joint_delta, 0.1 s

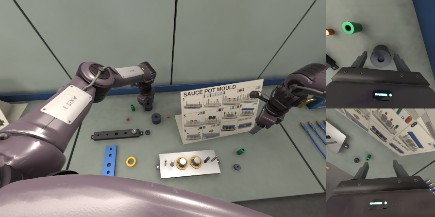R joints 108 51 -129 90 -65 11 65, 510 -332 1033, 0 0 -100, 89 -45 0, 71. L joints 79 12 -127 36 -56 23 15, 618 221 891, -1 0 -100, 94 -35 -1, 78. Torso joints 881. Base. Camera 130 14 1582, 57 13 -81, 21 -98 0

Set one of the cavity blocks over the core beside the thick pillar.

R500500500500500500500500 L497498500497503500500500 B500500500
